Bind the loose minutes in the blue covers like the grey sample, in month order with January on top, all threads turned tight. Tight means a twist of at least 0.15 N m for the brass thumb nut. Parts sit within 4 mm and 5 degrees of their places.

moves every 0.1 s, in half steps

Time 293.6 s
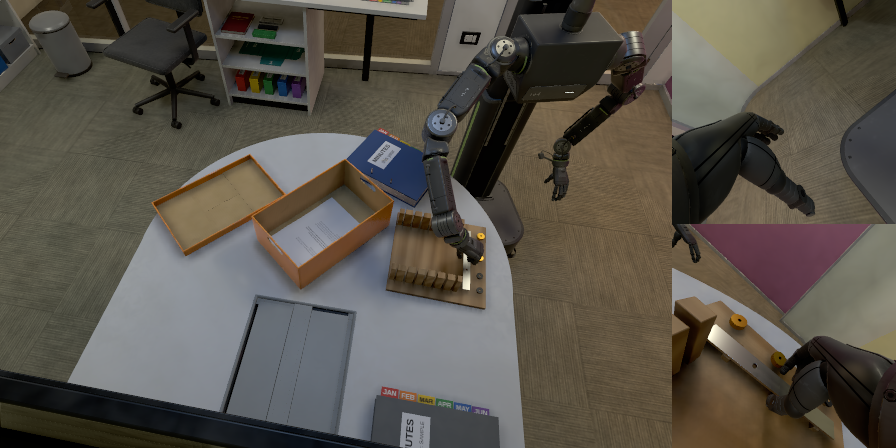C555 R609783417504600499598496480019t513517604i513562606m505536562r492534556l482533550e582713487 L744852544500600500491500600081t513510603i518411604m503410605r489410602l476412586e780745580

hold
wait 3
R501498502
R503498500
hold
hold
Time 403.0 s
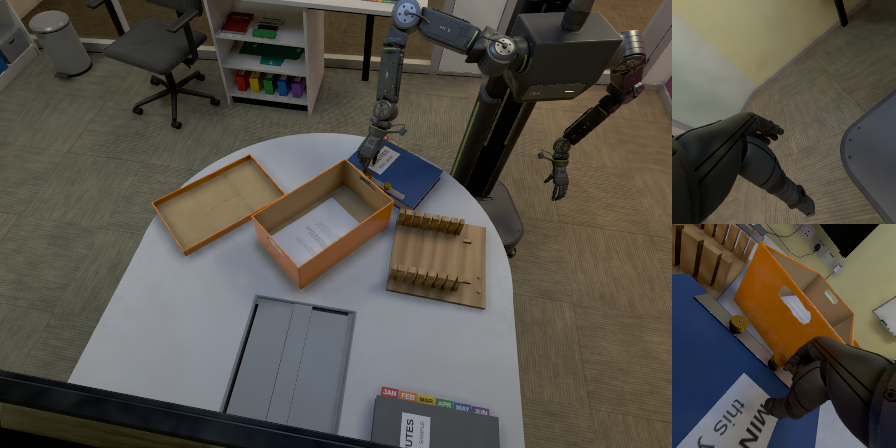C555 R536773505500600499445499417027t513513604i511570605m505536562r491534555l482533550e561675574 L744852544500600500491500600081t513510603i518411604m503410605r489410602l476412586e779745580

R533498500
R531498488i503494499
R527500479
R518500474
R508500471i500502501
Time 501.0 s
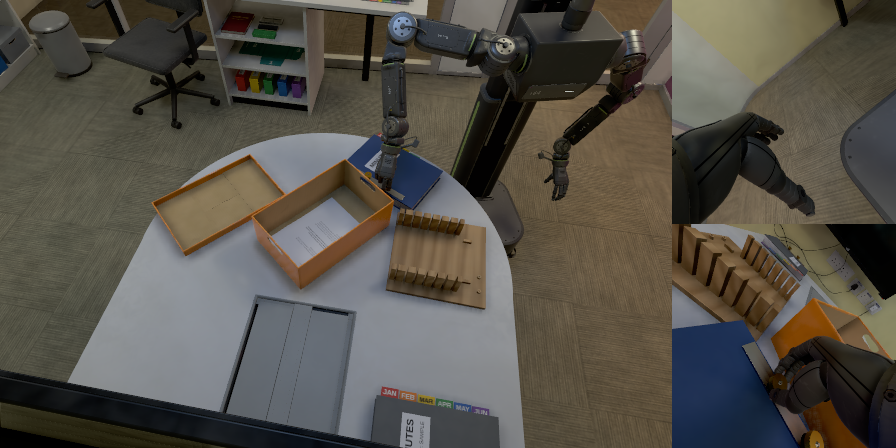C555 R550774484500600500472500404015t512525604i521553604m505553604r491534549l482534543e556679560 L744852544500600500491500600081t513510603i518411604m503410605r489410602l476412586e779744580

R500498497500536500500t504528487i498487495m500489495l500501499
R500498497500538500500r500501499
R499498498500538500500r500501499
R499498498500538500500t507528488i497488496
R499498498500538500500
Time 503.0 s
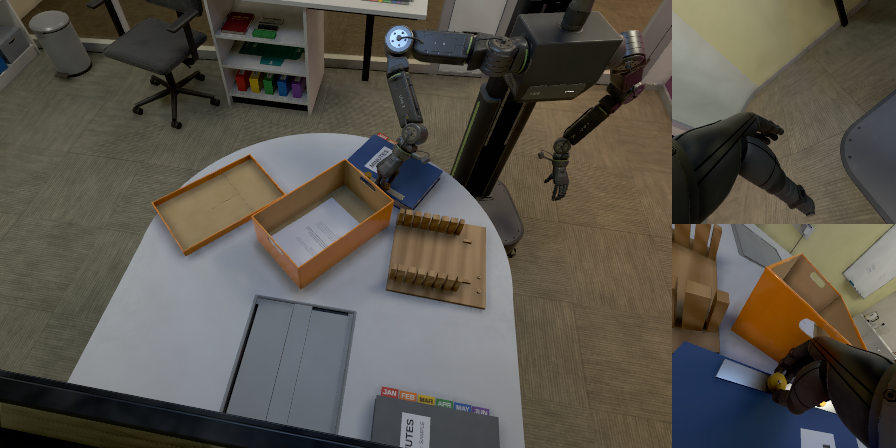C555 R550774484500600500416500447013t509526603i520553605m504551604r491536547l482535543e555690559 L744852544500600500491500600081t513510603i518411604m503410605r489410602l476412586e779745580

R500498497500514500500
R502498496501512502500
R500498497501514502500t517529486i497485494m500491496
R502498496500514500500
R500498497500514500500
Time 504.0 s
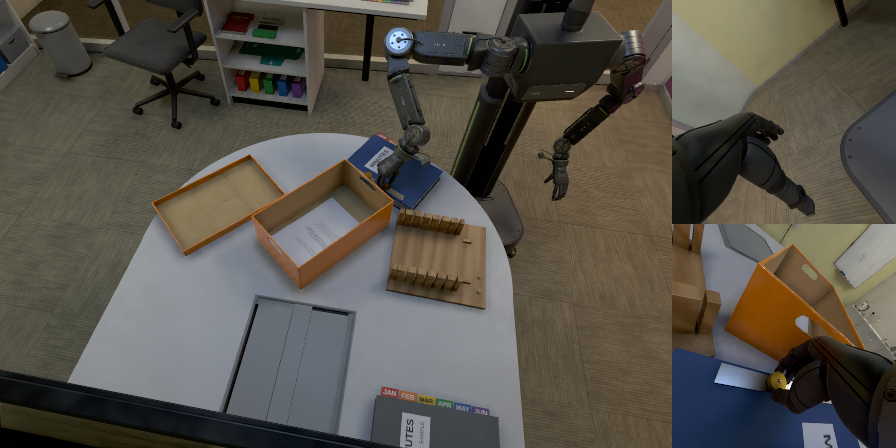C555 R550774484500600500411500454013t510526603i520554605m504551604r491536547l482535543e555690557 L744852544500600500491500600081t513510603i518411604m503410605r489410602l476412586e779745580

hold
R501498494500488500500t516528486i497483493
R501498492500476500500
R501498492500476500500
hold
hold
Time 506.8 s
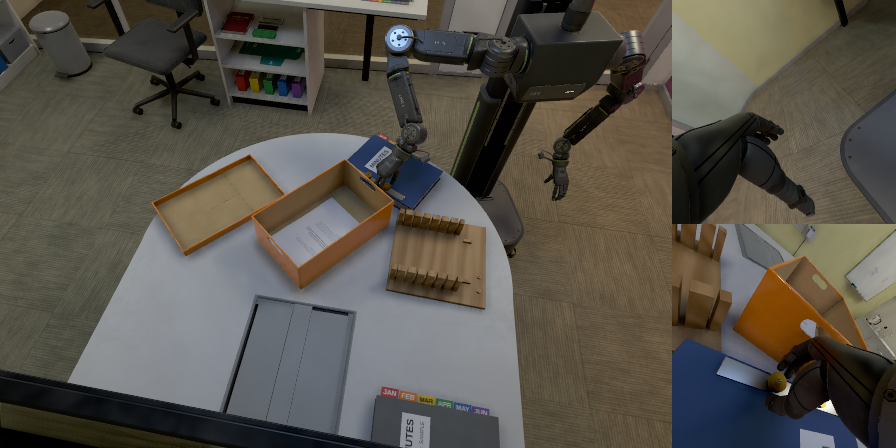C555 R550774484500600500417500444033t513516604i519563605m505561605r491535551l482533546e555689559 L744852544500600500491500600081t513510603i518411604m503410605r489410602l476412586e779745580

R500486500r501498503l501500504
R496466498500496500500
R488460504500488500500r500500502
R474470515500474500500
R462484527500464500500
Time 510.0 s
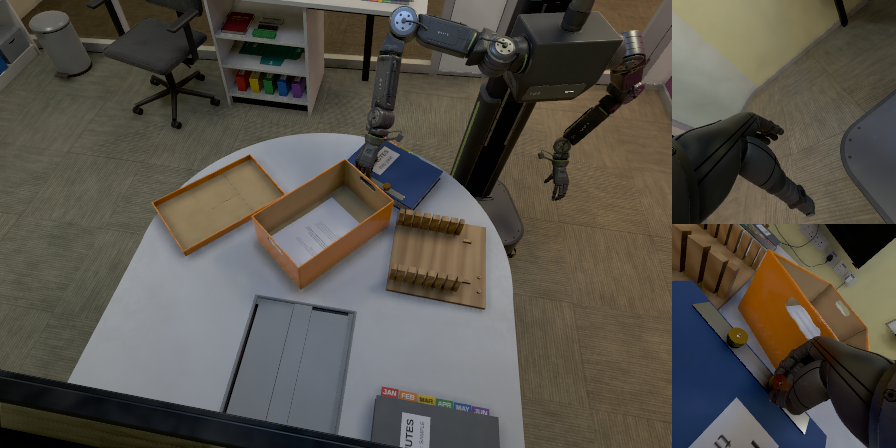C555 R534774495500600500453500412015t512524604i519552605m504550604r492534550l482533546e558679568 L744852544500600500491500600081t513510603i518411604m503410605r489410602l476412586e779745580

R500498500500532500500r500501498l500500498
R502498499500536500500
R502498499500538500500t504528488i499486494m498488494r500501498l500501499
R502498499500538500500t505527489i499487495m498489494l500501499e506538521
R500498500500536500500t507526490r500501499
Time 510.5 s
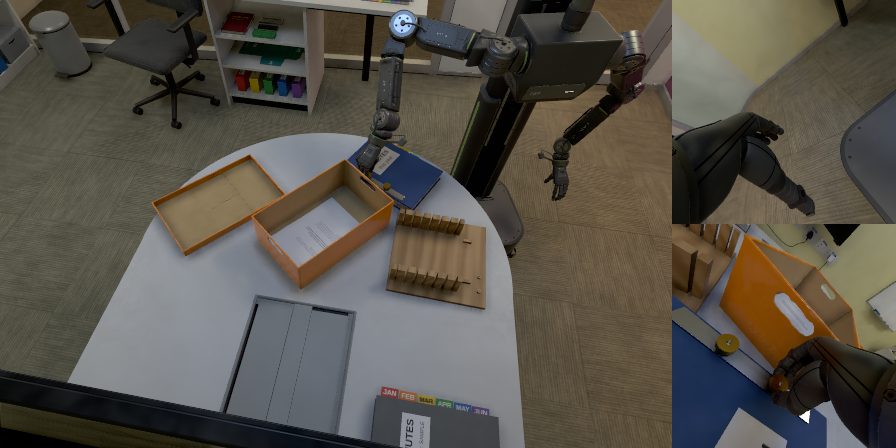C555 R534774495500600500435500424014t509524604i521551605m504551605r492535548l482534543e559685572 L744852544500600500491500600081t513510603i518411604m503410605r489410602l476412586e779745580

R500498500500536500500t508525491i497489496m500489495l500501499
R500498500501536502500r500501499
R500498500501538502500
R500498500501538502500t510525491m500489495
R500498500500538500500t510524491
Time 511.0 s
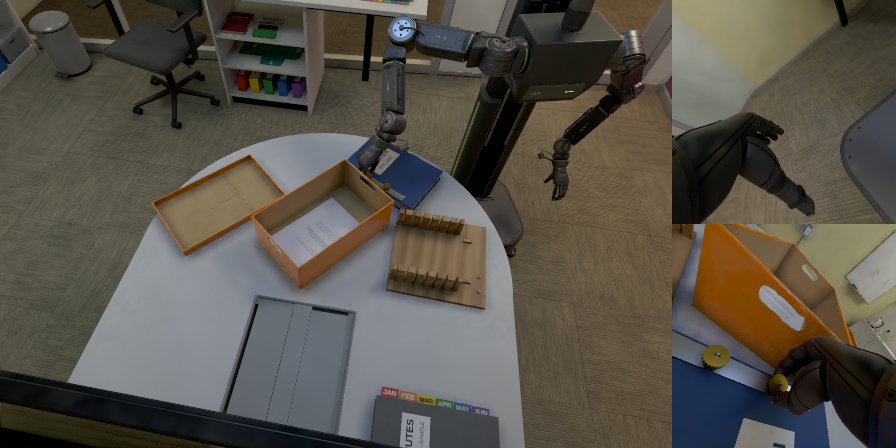C555 R534774495500600500418500442014t509524604i520551605m505551605r492536547l482535543e559690573 L744852544500600500491500600081t513510603i518411604m503410605r489410602l476412586e779745580

R500498500500530500500m500490495
R500498500500524500500t511523491
R500498500500518500500
R502498499500514500500
R502498499500514500500
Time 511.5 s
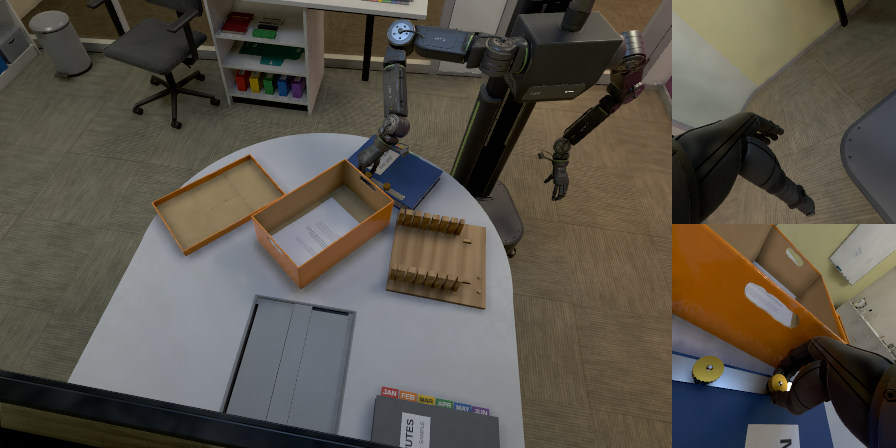C555 R534774496500600500410500456015t510524604i520551605m506551605r492536547l482535543e559692571 L744852544500600500491500600081t513510603i518411604m503410605r489410602l476412586e779745580

R502498499500512500500
R502498499500514500500t512524491
R502498499500514500500
R502498499500514500500
R502498499500514500500
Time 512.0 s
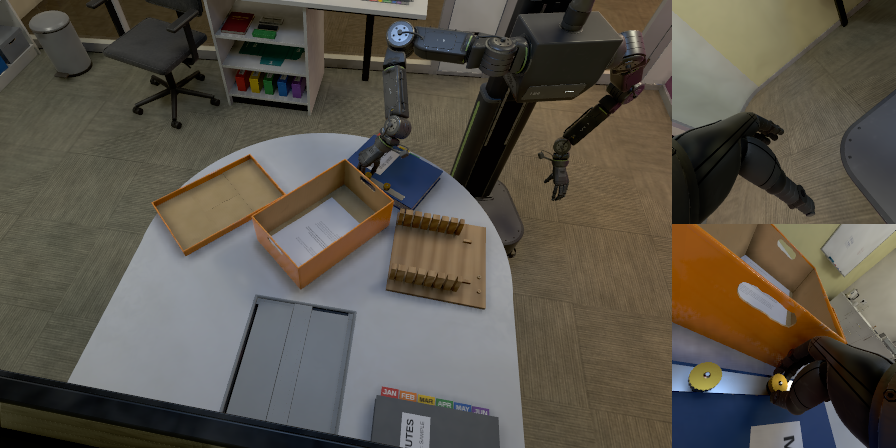C555 R534774496500600500407500464015t510524604i520551605m506551605r492536547l482535543e558693570 L744852544500600500491500600081t513510603i518411604m503410605r489410602l476412586e779745580

R502498499500512500500
R502498499500512500500t513524490
R502498499500498500500
R502498499500496500500
hold
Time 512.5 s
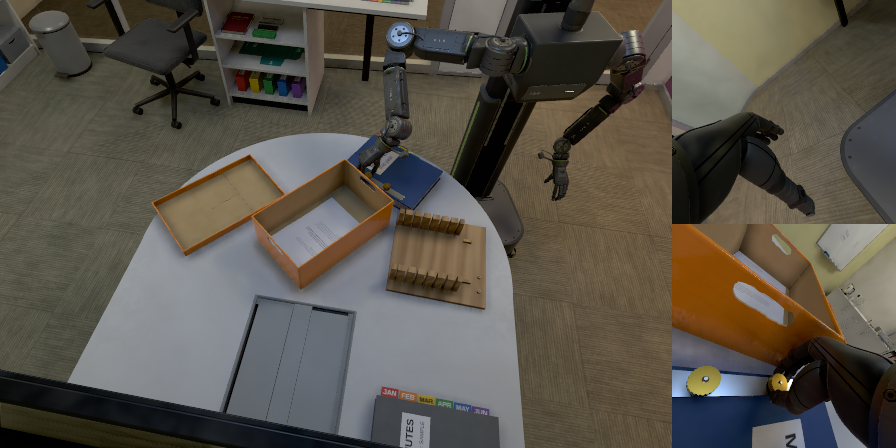C555 R534774496500600500406500467015t511524604i520551605m506551605r492536547l482535543e558693570 L744852544500600500491500600081t513510603i518411604m503410605r489410602l476412586e779745580

hold
hold
R500498497500488500500t512525490i497487495m499489495
R500498497500476500500
R500498497500476500500t513526489
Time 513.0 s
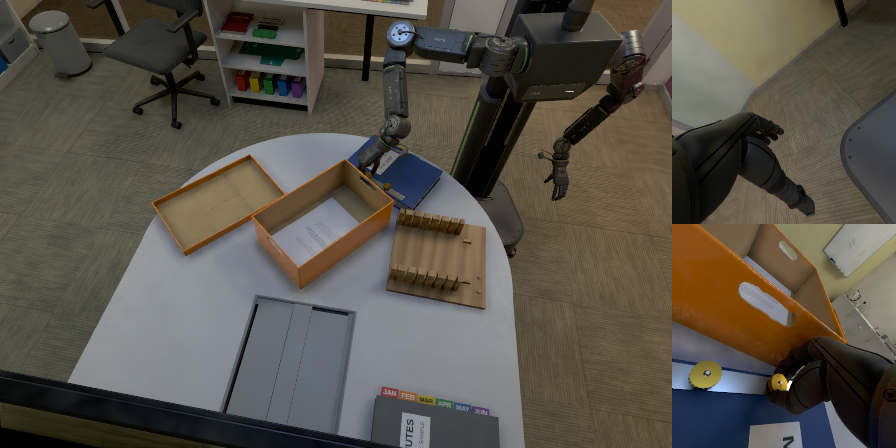C555 R534774496500600500409500459015t513523604i520551605m506551605r492536547l482535543e559692570 L744852544500600500491500600081t513510603i518411604m503410605r489410602l476412586e779745580

hold
R502498496
hold
hold
R502500499
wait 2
Rt509526489
Rt506516495i499492497m499494497
Rt501503500i500499500m500499500
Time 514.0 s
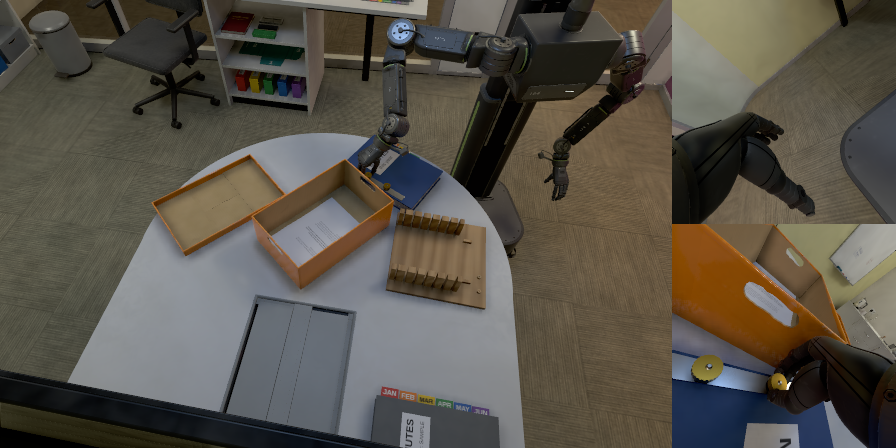C555 R534774496500600500411500455015t514523604i520552605m505550605r492536547l482535543e559692571 L744852544500600500491500600081t513510603i518411604m503410605r489410602l476412586e779745580

Rt500499500i500501500m500501500
Rt501499500i500501500m500501500
Rt502499500i500502500m500502500
Rt502498500i500503500m500502500
Rt501494500i500508500m500509500r500500501l500499502
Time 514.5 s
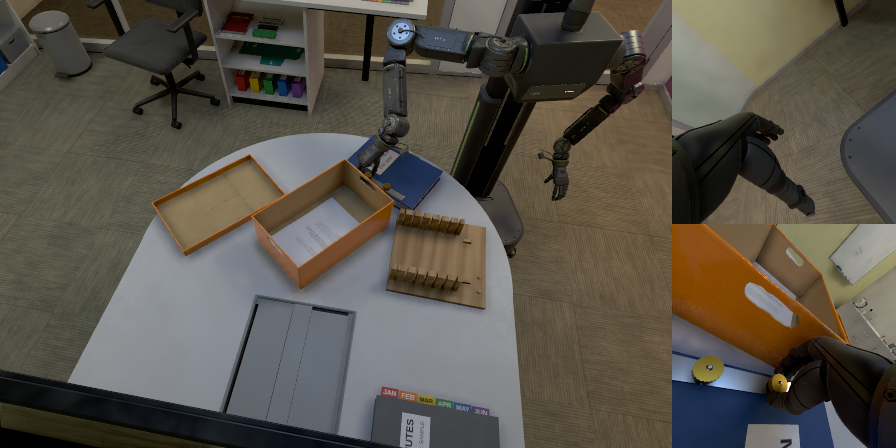C555 R534774496500600500411500455021t514520605i520555605m505553605r492536547l482535543e559692571 L744852544500600500491500600081t513510603i518411604m503410605r489410602l476412586e779745580

Rt500489500i500512500m500514500r500499503
Rt499488500i500514500m500515500r500498506l501498505
Rt499493500l500500503
Rr500500503l500500502
Rr500500503l500500501
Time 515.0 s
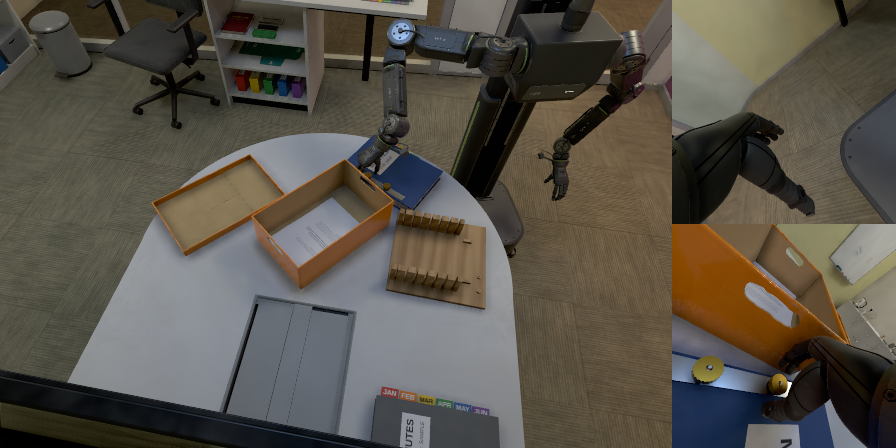C555 R534774496500600500411500455050t513508605i520571605m505570605r492534553l482533547e559692571 L744852544500600500491500600081t513510603i518411604m503410605r489410602l476412586e779745580

Rr500500502l500500501
Rr500500502l500500501
R502490499l501499502
R502472499
R508456501l501500501
R529448511l500500501
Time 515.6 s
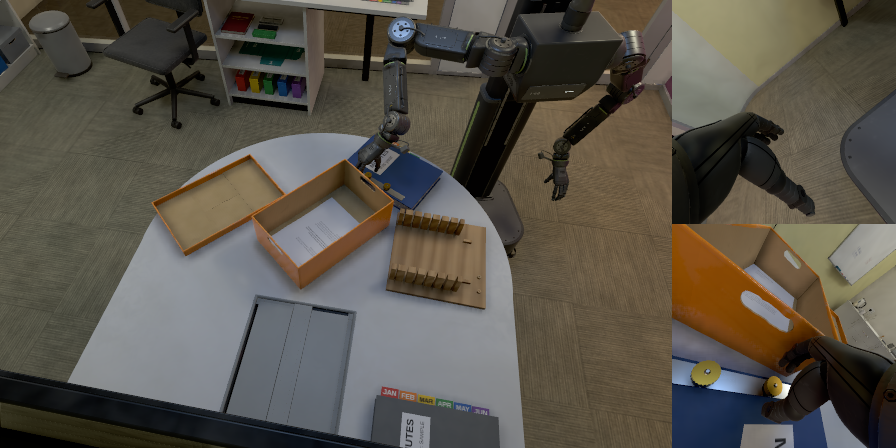C555 R534770496500600500411500455050t513508605i520571605m505570605r492534555l482533549e559691572 L744852544500600500491500600081t513510603i518411604m503410605r489410602l476412586e779745580

R551456521
R571476533
R578496536e521502537
R571508533
R554510524
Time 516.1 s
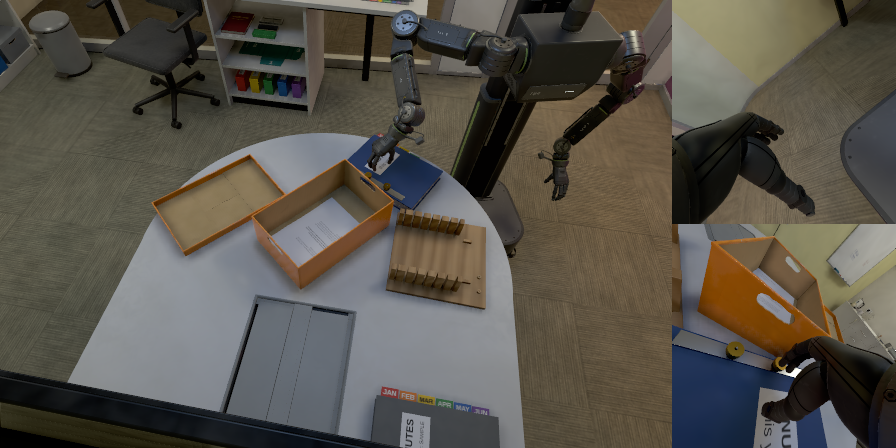C555 R547767502500600500411500455050t513508605i520571605m505570605r492534555l482532550e563689579 L744852544500600500491500600081t513510603i518411604m503410605r489410602l476412586e779745580

R534506514
hold
hold
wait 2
R500498500 L500498500
R500490500e500492500 L500490500e500490500
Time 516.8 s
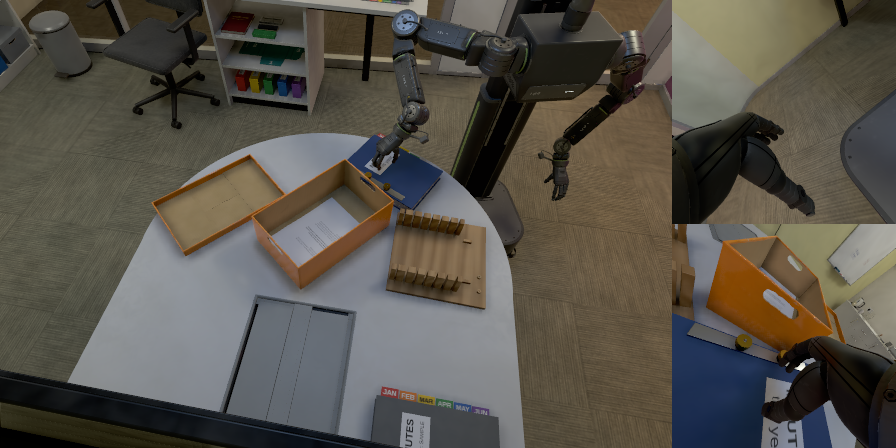C555 R550768503500600500411500455050t513508605i520571605m505570605r492534555l482532550e563690581 L744852544500600500491500600081t513510603i518411604m503410605r489410602l476412586e779745580

R500476500e500478500 L500476500e500476500
R502460499e500460500 L502460499e500460500
R502444499e500448500 L502446499e503446500
R502432499e501440502 L502434499e507438502
R502432499e501440502 L500434500e506438501
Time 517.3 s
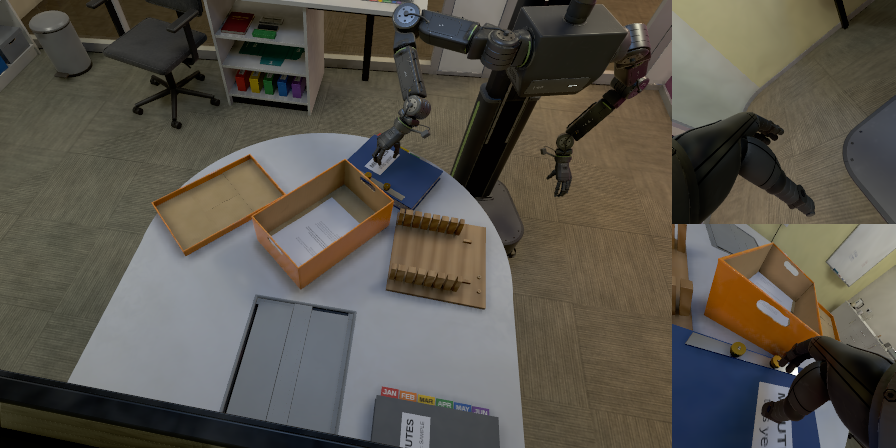C555 R550760503500600500411500455050t513508605i520571605m505570605r492534555l482532550e564682581 L744844544500600500491500600081t513510603i518411604m503410605r489410602l476412586e780737580

R500434500e501440502 L500436500e504438502
R500442500e500442500 L500442500e500442500
R500442500e500442500 L502444499e498442501
R502444499e499442498 L502444499e500442500
R502442499e499444498 L502444499e500442500
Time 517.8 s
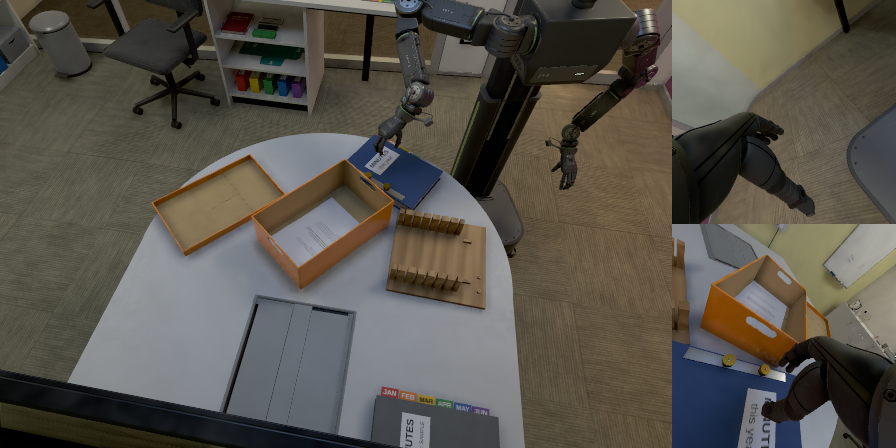C555 R549748503500600500411500455050t513508605i520571605m505570605r492534555l482532550e564671581 L744833544500600500491500600081t513510603i518411604m503410605r489410602l476412586e780726581

R502440499e500442500 L500440500e500442500
R502440499e500442500 L500440500e500440500
R502440499e500440500 L500440500e500440500
R500442500e499442498 L500442500e499442498
R500444500e499442498 L502446499e497444500
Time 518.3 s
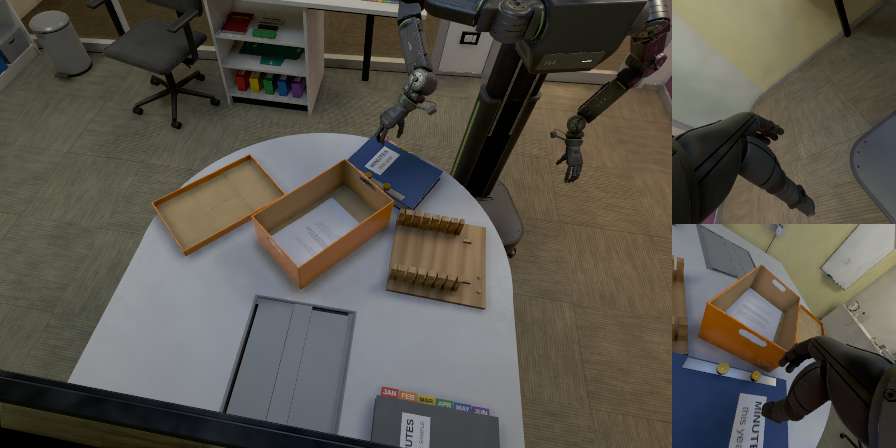C555 R550737503500600500411500455050t513508605i520571605m505570605r492534555l482532550e564660581 L744821544500600500491500600081t513510603i518411604m503410605r489410602l476412586e780714581

R500452500e498446497 L502454499e493450498
R502466499e498460497 L502466499e492462499
Le493478498
hold
hold
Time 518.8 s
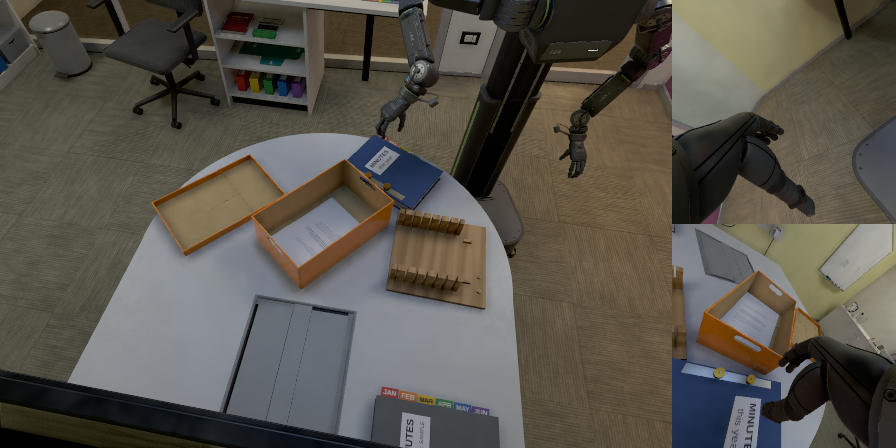C555 R549731503500600500411500455050t513508605i520571605m505570605r492534555l482532550e563652581 L744815544500600500491500600081t513510603i518411604m503410605r489410602l476412586e779707580

hold
hold
hold
hold
hold
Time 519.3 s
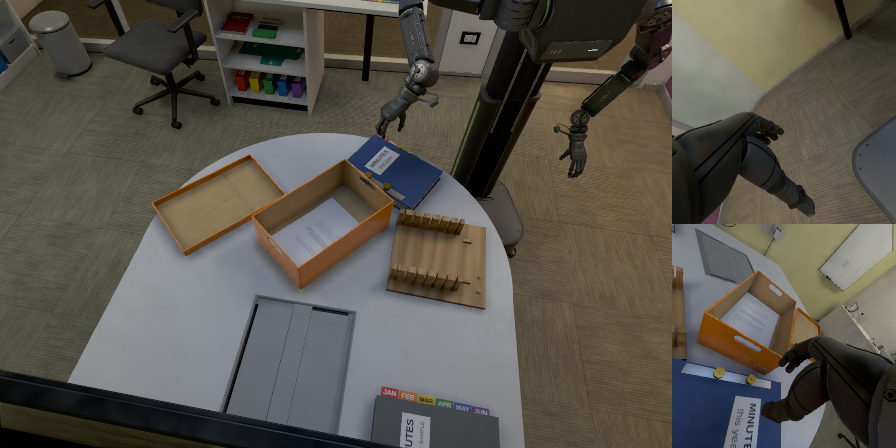C555 R549731503500600500411500455050t513508605i520571605m505570605r492534555l482532550e563652581 L744815544500600500491500600081t513510603i518411604m503410605r489410602l476412586e779707580

L500500500
hold
hold
hold
hold
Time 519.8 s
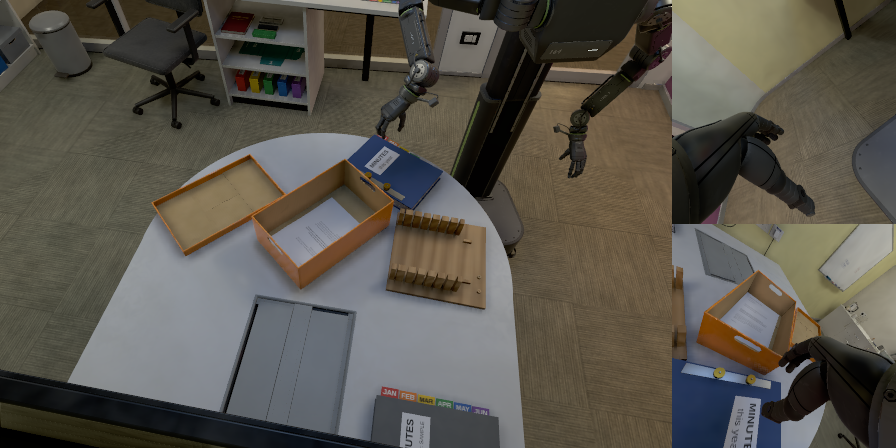C555 R549731503500600500411500455050t513508605i520571605m505570605r492534555l482532550e563652581 L744815544500600500491500600081t513510603i518411604m503410605r489410602l476412586e779707580

hold
hold
hold
hold
hold
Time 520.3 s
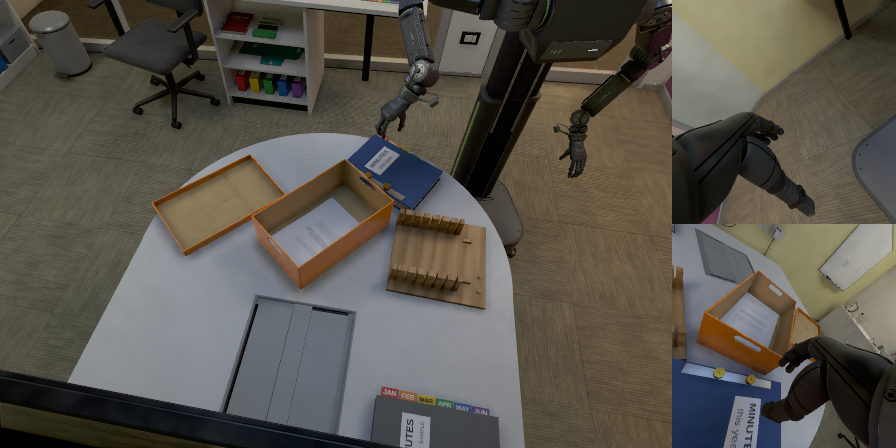C555 R549731503500600500411500455050t513508605i520571605m505570605r492534555l482532550e563652581 L744815544500600500491500600081t513510603i518411604m503410605r489410602l476412586e779707580

done
